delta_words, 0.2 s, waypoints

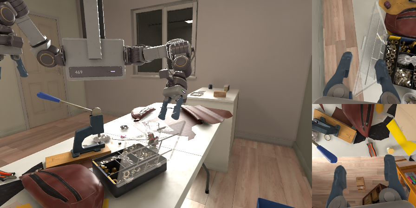R -473 35 577, 0 100 0, -26 0 -97, 72. L 38 159 521, -29 79 -53, -64 25 72, 44. Base. Camera 363, 0 23 97, 100 1 0

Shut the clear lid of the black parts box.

R right 0 L left 10 down 30 near 11 tipaway 0 close 14 B500500500
